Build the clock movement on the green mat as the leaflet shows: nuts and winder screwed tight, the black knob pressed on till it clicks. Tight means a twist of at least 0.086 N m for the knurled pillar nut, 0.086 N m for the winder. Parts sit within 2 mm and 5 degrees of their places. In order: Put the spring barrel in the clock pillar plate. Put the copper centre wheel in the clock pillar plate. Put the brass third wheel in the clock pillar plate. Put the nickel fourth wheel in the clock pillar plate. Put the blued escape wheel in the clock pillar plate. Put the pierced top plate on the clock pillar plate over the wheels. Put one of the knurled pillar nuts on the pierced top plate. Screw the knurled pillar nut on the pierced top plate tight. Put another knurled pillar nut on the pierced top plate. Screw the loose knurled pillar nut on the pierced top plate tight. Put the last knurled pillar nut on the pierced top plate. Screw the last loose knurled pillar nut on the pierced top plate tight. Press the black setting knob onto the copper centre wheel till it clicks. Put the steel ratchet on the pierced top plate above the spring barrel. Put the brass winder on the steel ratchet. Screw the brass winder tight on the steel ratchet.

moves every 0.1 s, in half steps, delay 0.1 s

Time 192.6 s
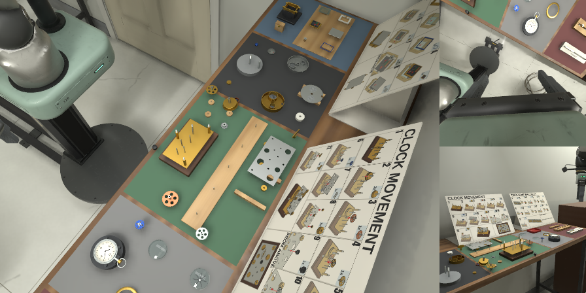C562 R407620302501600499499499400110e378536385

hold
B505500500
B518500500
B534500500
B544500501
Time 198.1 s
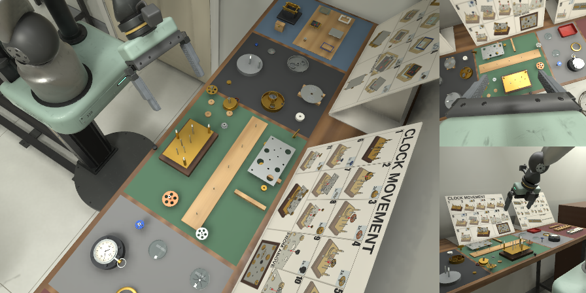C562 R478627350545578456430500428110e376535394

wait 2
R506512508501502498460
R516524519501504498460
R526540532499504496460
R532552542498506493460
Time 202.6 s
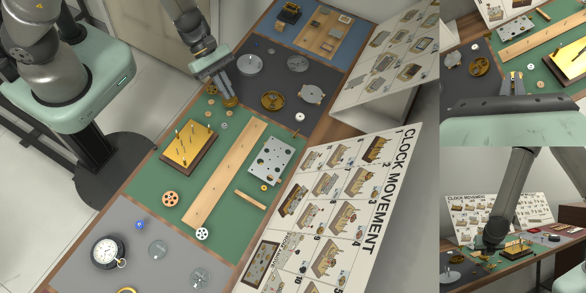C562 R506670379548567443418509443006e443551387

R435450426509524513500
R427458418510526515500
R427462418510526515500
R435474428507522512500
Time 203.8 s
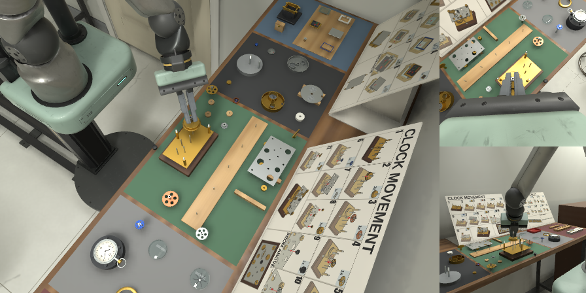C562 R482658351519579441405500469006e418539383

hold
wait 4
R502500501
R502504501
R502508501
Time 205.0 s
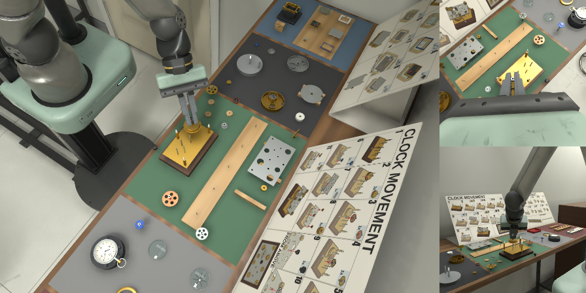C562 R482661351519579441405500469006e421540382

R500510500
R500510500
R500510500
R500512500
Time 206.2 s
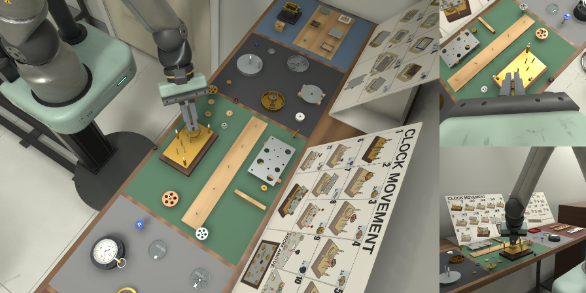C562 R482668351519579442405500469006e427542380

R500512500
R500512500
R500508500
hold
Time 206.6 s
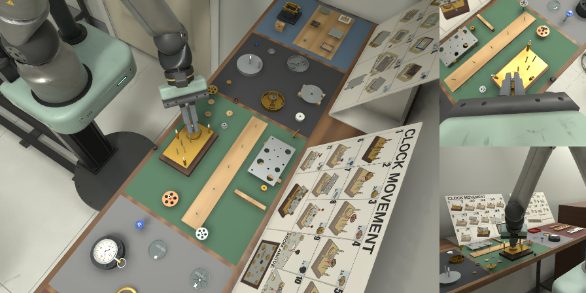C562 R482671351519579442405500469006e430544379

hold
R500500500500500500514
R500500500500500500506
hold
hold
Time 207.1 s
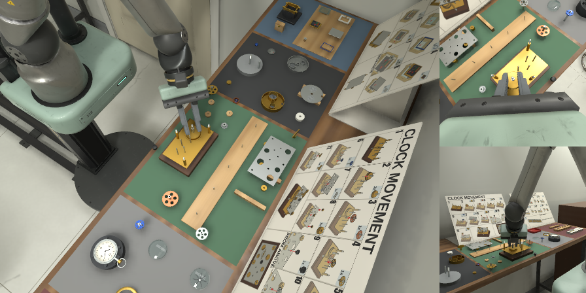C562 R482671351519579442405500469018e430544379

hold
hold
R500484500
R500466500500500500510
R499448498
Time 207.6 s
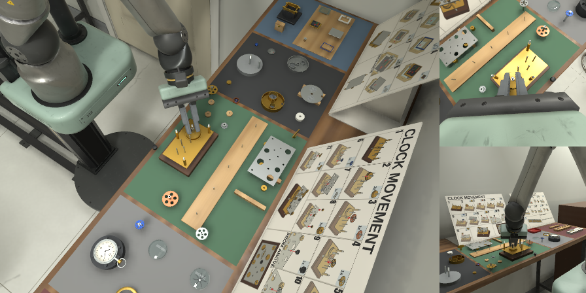C562 R482669351519579442405500469012e429543379

R495442486
R482460452500496500500
R467486414500490500500
R461500394500490500500
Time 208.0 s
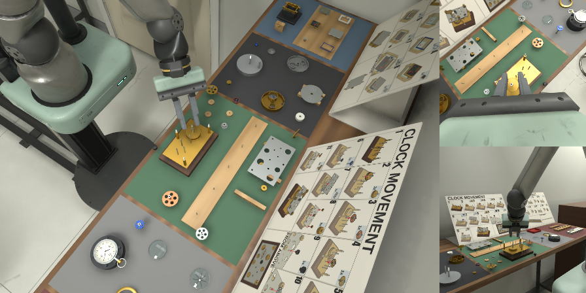C562 R480659344520579442406500467022e415538381

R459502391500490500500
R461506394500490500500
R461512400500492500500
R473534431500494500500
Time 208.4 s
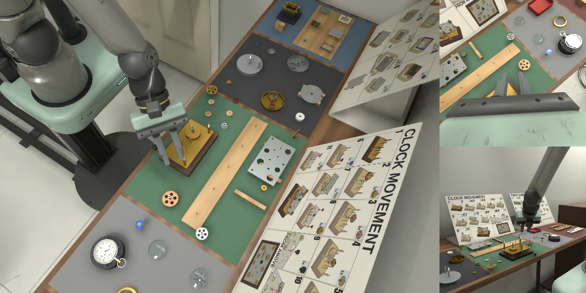C562 R471660320525579444408500460022e412538374

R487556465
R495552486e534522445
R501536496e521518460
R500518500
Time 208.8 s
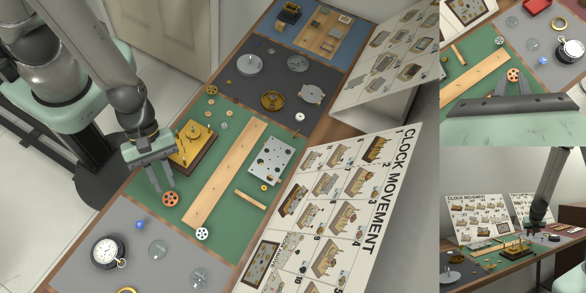C562 R468669312525579445409500458022e418542366

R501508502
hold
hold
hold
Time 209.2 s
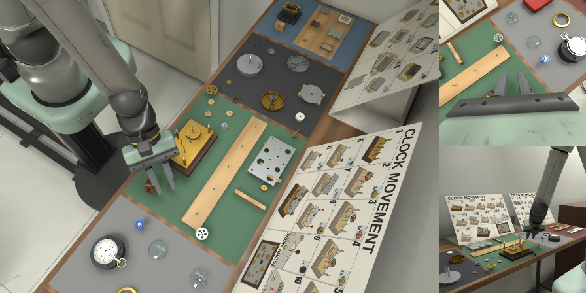C562 R468672313526579445409500458022e419543363

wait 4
R496500501505506497500
R493498502510516492500
R489498503518528488500
R484498504525536484500
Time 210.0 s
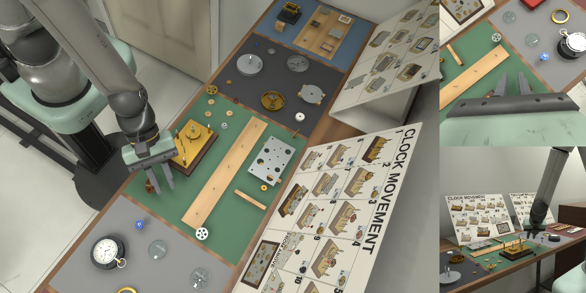C562 R467671313525581446407504464022e418543363

R482498505528542481500
R479498507530546481500
R482498505529544485500
R484496504527542487500e475496491
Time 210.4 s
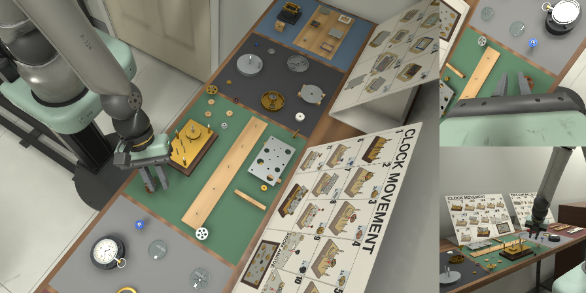C562 R463671314521588457402521497022e415541366

R484498506526546488500e466498474
R479498507528550489500
R479500509530552490500
R479498507529554491500
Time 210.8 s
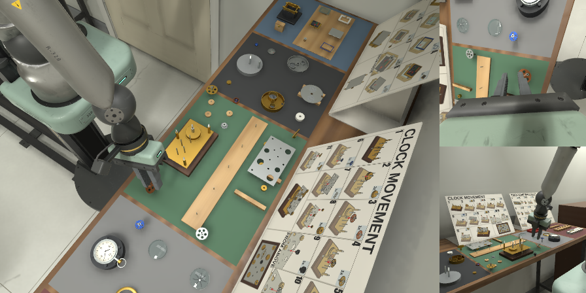C562 R459670315516594471413527540022e407540361

R481498507529554493500
R481498509528554497500
R481498507525552499500
R484500506521546500500
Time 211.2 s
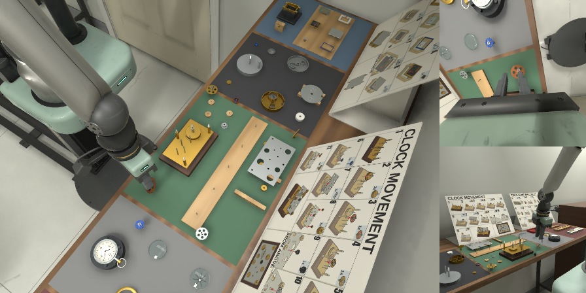C562 R455670317511598484435519573022e403541358

R489506503515534498500
R493516502509518498500
R498516501504506501500
R500510500
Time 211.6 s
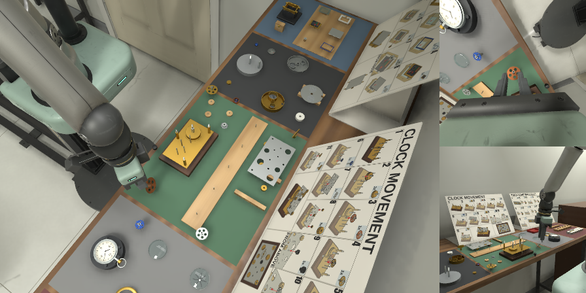C562 R452671318509599493456510589022e402542355

hold
hold
hold
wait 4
R500512500500500500494
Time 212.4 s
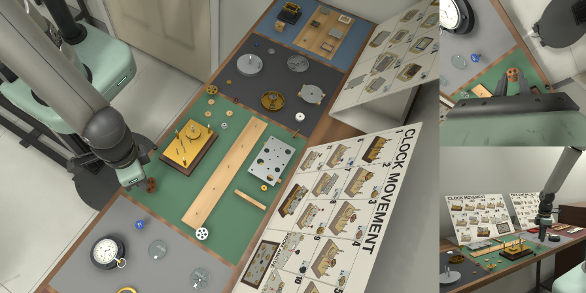C562 R452672318509599493456510589022e403542354

R502522501
R502524501500502500500
R502522499
R502518499
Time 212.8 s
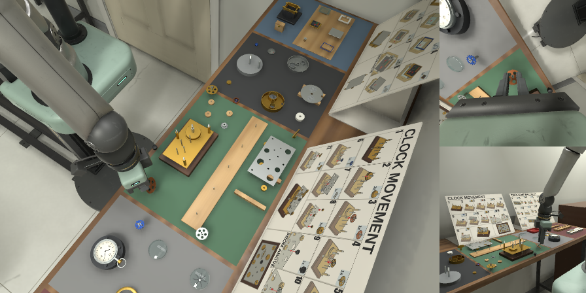C562 R453677318509599493457510590016e405544351

R502514499
R500508500
hold
hold
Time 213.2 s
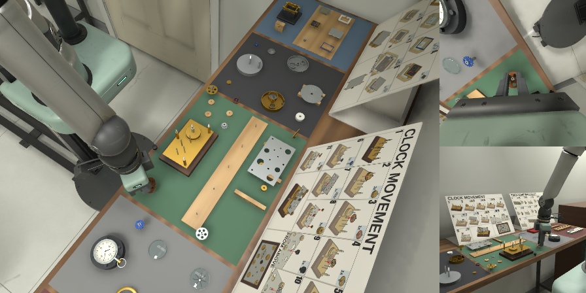C562 R453679317509599493457510590016e407545349

R500500500500500500484
hold
hold
hold
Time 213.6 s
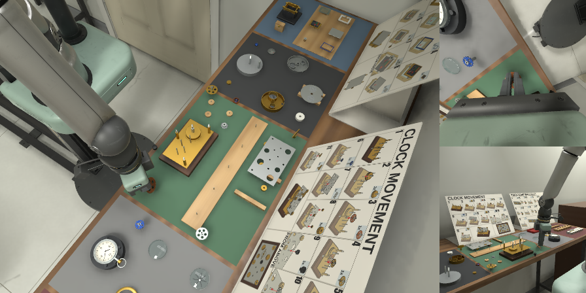C562 R453679317509599493457510590005e407545349

hold
hold
R500486500
R502468501
R505450505498496501500
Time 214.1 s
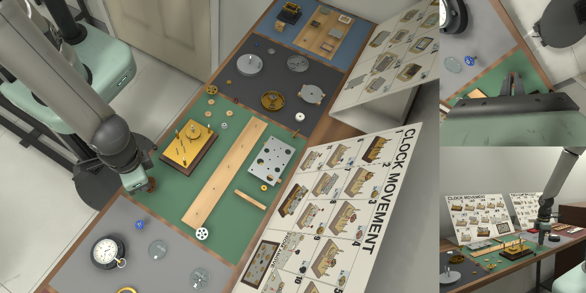C562 R453677317508599493457510590005e406545350

R509440511495492505500
R523446523488480513500
R536460535480466521500
R545468541475460524500
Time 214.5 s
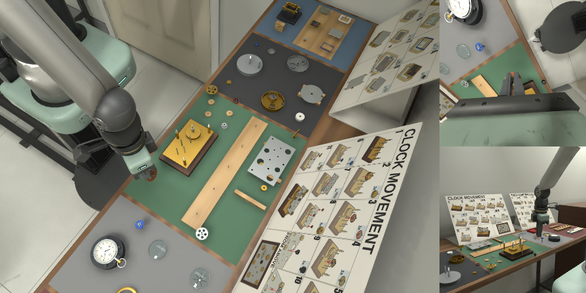C562 R457666321503599487446513583005e404540361

R544468545475458524500
R544470545477460525500
R546470546477460525500
R544470543475460524500
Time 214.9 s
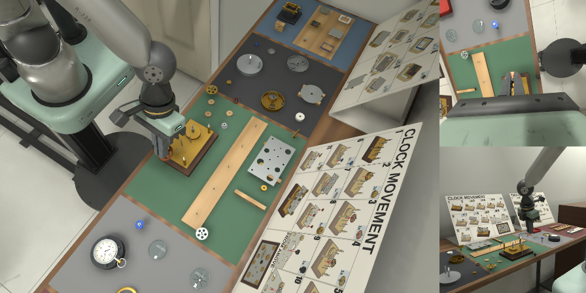C562 R468658333491593465418513556005e412539370

R544470545475460524500
R544472545477460525500
R543478541477462525500
R531502531483472518500e542516489
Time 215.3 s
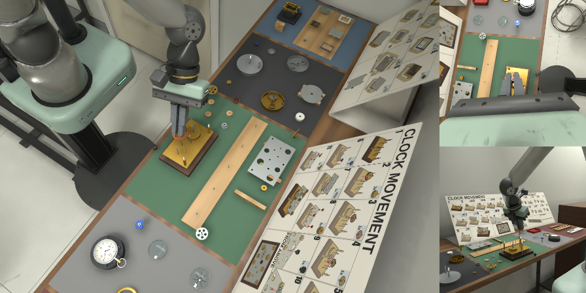C562 R476652341488584447405505530005e417540372

R519528520489482509500
R509536507
R503530503499498502500
R500518500
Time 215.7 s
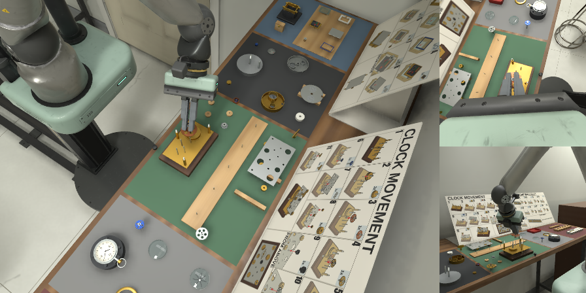C562 R480657345489579440402500519005e426544369

R498508499
hold
hold
hold
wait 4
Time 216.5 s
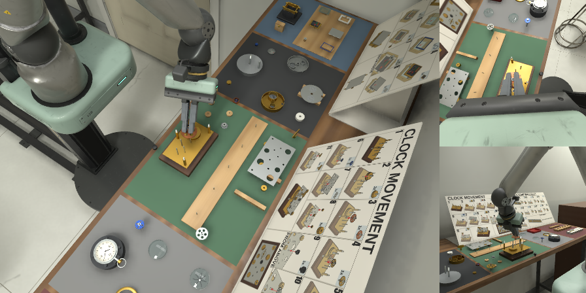C562 R480659345489579440402500519005e428545368

hold
R501502498
R501504498
R502508499
R502510501
R500510500
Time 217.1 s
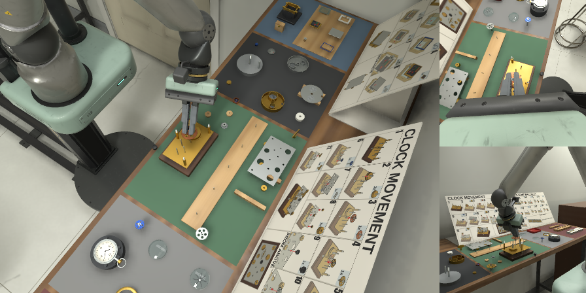C562 R480660345488579440402500519005e429545368

R500512500
R500512500
R500512500
R500510500
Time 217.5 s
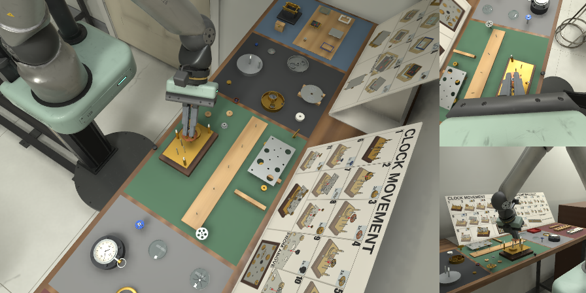C562 R480663345489579440402500519005e430546367

R500510500
R500510500
R500512500
R500512500
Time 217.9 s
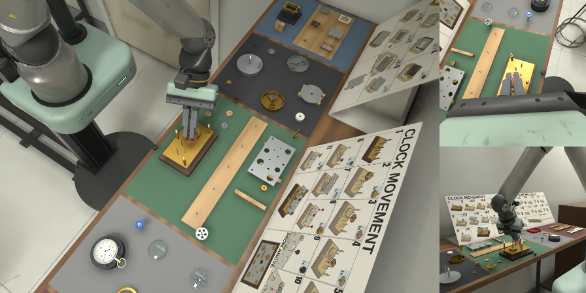C562 R480665345489579440402500519005e432547366

R500510500
R500510500
R500510500
R500510500
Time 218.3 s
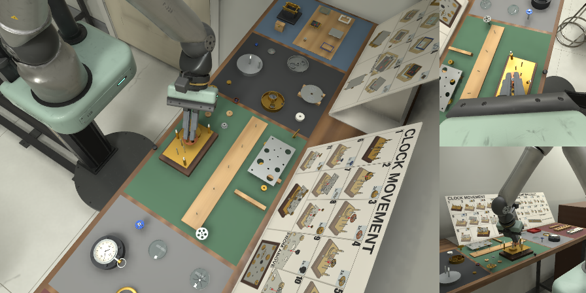C562 R480667345488579440402500519005e434549366

R502510501
R502512501
R500510500
hold
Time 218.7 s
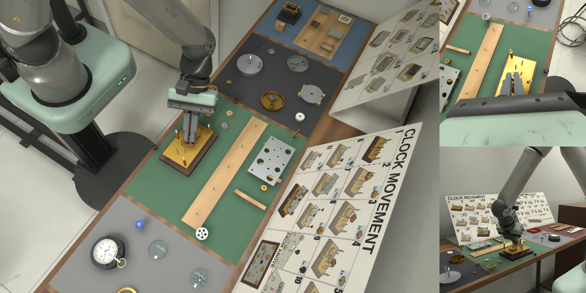C562 R480670345488579440402500519005e436550365

hold
R500500500
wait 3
R500500500500500500514
R500500500500500500505
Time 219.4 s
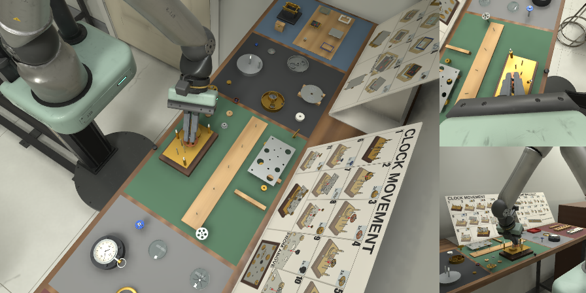C562 R480670345489579440402500519007e436550365

hold
hold
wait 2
R500486500
R500470500500500500512
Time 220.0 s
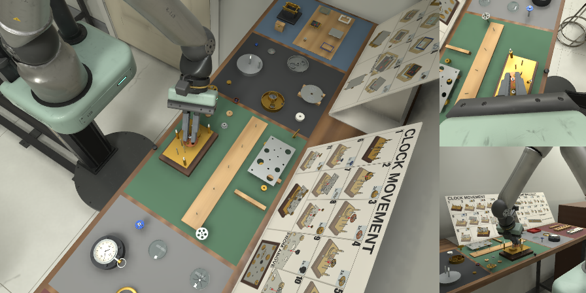C562 R480670345489579440402500519010e436550365

R500452506
R504442516500496500500
R510464540500476500500
R517494567500456500500
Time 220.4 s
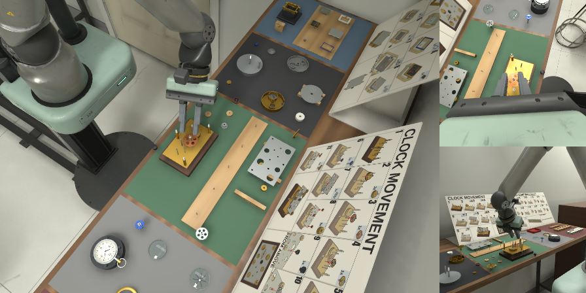C562 R481659347491579439401500515022e427544371

R523514583500448500500
R524520587500448500500
R525522590502448501500
R523522589502448501500
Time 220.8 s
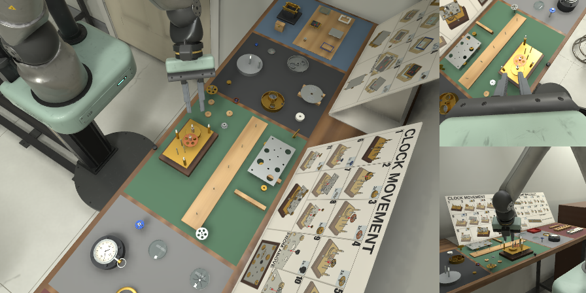C562 R485661363512579440402500481022e428543375

R523522589500446500500
R523520589500448500500e520508510
R521518581502454501500e521510506
R517518565502462501500e519508505
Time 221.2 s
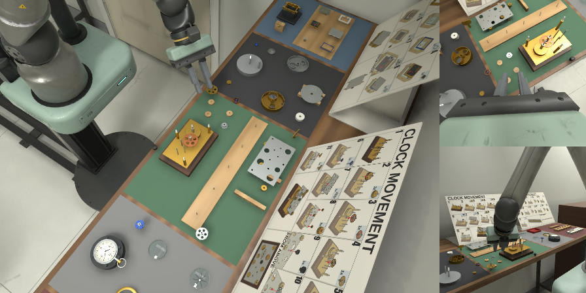C562 R490666383534579449417499444022e432545379

R510520540502476501500e522510502
R504522516500490500500
R501514502
R500506500
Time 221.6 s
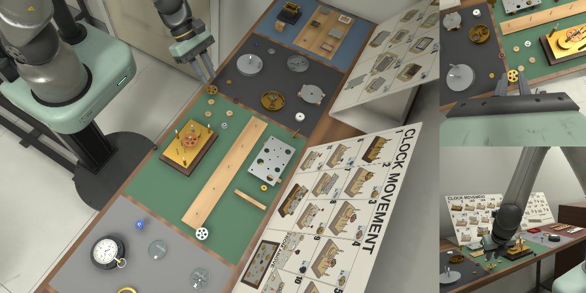C562 R493670393543580457430499429022e437547380

R500502500
hold
R500500500
hold
